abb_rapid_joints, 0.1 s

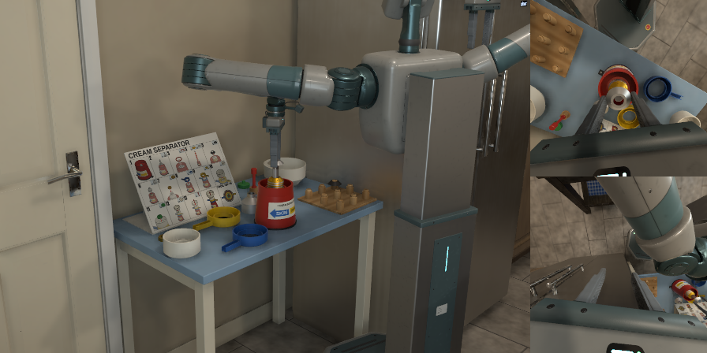R joints 51 134 2 131 154 -108 31, 132 -396 618, 0 0 -100, 0 100 0, 60. L joints 102 57 -115 140 -97 76 -47, 401 265 222, -1 1 -100, -77 64 1, 57. Torso joints 786. Base. Camera -1439 1389 883, 82 -48 -32, -51 -86 0
T_ROB_R: MoveAbsJ [51.0,134.4,2.3,131.2,154.2,-108.1,31.2], vmax, fine, tool0;
T_ROB_R: g_MoveTo 59.7;
T_ROB_L: MoveAbsJ [102.1,56.6,-115.4,139.7,-97.0,75.5,-47.4], vmax, fine, tool0;
T_ROB_L: g_MoveTo 56.7;
Set_torso [786.0];
Set_base [0.0,0.0,0.0];

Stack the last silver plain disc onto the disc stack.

T_ROB_R: MoveAbsJ [51.0,134.4,2.3,131.1,154.1,-108.0,31.2], vmax, fine, tool0;
T_ROB_L: MoveAbsJ [101.1,56.4,-115.8,139.4,-98.3,75.1,-47.2], vmax, fine, tool0;
T_ROB_L: g_MoveTo 52.7;
